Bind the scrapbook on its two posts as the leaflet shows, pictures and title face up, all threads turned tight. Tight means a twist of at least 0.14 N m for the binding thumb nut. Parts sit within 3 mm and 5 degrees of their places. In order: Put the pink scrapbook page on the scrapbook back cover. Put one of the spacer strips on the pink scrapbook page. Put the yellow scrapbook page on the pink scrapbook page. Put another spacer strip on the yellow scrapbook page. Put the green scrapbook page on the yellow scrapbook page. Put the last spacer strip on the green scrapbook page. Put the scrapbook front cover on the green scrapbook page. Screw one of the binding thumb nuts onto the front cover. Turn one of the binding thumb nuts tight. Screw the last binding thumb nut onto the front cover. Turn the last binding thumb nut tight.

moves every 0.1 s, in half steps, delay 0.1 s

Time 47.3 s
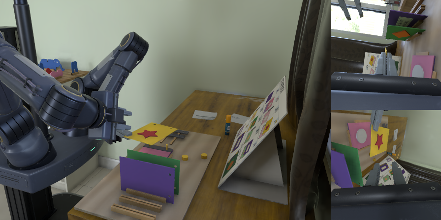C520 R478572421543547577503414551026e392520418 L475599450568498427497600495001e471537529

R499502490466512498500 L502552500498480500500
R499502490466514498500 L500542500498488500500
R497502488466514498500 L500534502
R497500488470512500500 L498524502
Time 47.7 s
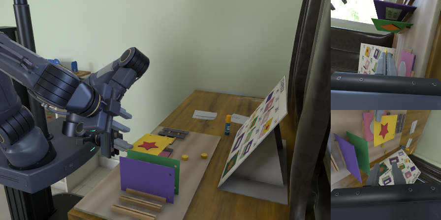C520 R478573419551563559508429570026e385516423 L475609449577497437498600493001e472550514

R499500490474510500500 L498514502
R500500494480508499500
R498498498488506499500
R498498500
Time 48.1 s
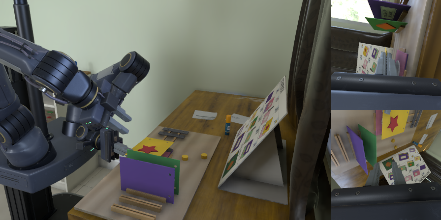C520 R478573416555572544513441580026e379514427 L475612449577497437498600493001e473554511

R498498502498500500500
hold
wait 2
L500500502
L500502502500498500500
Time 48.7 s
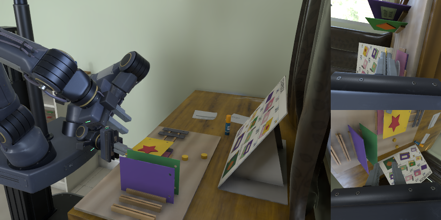C520 R478573416555572542514442581026e378513428 L475612449577497436498600493001e473553511

L498506504500498502500
L498508502
L498510502
L498512502
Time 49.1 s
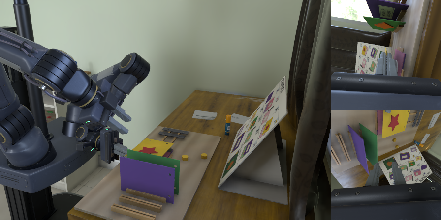C520 R478573416555572542514442581026e378513428 L475614449578498437497600493001e473555511

L498512502
L500510502
L500510502
L498510502
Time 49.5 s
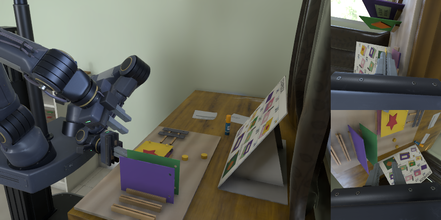C520 R478573416555572542514442581026e378513428 L475616449578498437497600494001e473557509

L498508502
L500506502
hold
hold
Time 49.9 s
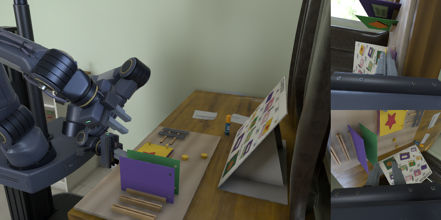C520 R478573416555572542514442581026e378513428 L475618449578498437497600494001e474559508

hold
L498498502500500500510
L498498502500500500507
hold
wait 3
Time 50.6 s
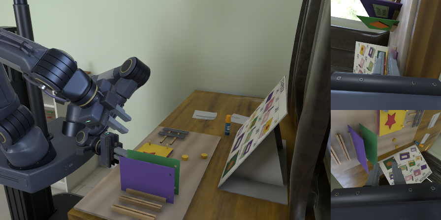C520 R478573416555572542514442581026e378513428 L475618449578498437497600494005e474558508

hold
hold
R498500502496502498500 L496502498
R496500504492504499500 L492502495
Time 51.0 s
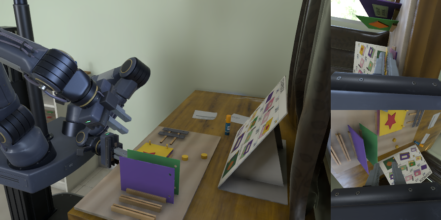C520 R478573416555572542514443581026e379513428 L475618449578498437497600494005e474559508

R494500506486506499500 L485502489
R493500508478508499500 L481498485
R489500511472510500500 L477496483500502500500
R489500509470512498500 L477492483502506500500
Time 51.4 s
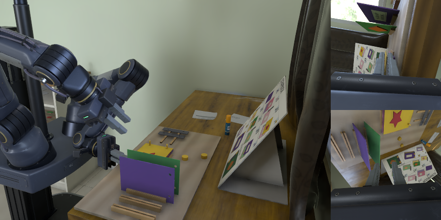C520 R477574417557576530517453587026e374512430 L472619446578498437497600494006e472560506

R489502509468514498500 L479482483504512500500
R487502511468514498500 L483474487506518500500
R487500511468512498500 L488464493510526499500
R487500511468512498500 L490456497514530499500
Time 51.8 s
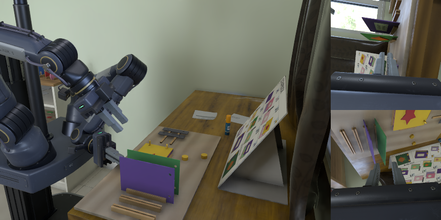C520 R474574419560580506526474593026e366512434 L468615443571501429497600498006e471555507

R487500513468512500500 L490450499518532497500
R487506515470512500500 L490448501520530493500
R483520521478510497500 L496450504519528491500
R480532529482506497500 L501452510521526489500
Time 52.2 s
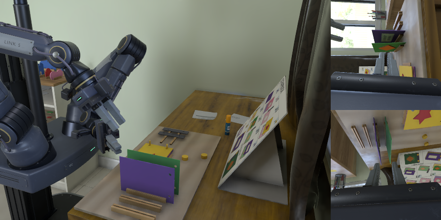C520 R472576421560578483534494594026e361512435 L466604442554509416501599511006e469539522

R478542533490504499500 L507464520525522488500
R482544533496502500500 L516480529529518488500
R486538527 L527492538531514490500
R489526519 L533500546533510490500
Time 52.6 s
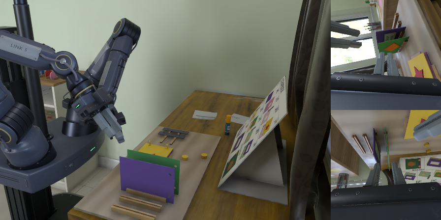C520 R468585428560576477536500593026e360512435 L469598447542521412513595529006e462525542

R493512510 L535504548536510492500
R496502504 L537504550536510494500
L541506551536508496500
L537506552536508496500
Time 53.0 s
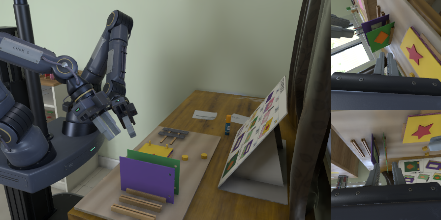C520 R467587430560576477536500593026e360512435 L477599457538541417521584551006e453518557

L537506552536508498500
L535506552536508500500
L535506552536510502500
L535506552536510502500
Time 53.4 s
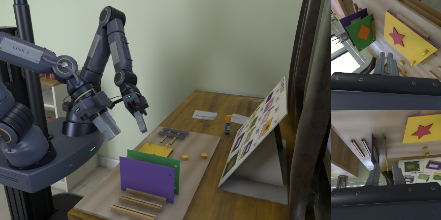C520 R467587430560577477536500593026e360512435 L486601468534561428526567569006e444514565

L535506552536508504500
L533504550536508506500
L533504552537510508500
L531506550535510508500
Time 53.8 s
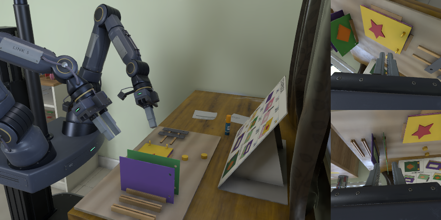C520 R467587429560577477536500593026e360512435 L493602479527579444530548582006e439512564

L531506550535508508500
L529504548535508510500
L529502548535506512500
L529502548535506514500
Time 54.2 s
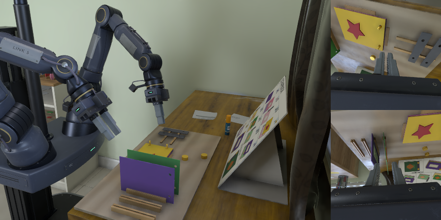C520 R467587430560577477536500593026e360512435 L500603489518592465533528590006e441512561

L527502548533506514500
L525502546531506514500
L523500543529504514500
L518500535527504512500
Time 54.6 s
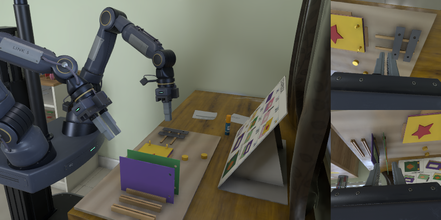C520 R467587430560576477536500593026e360512435 L506603499507599487535510593006e447515555

L514500525519502509500
L509500517512502507500
hold
hold
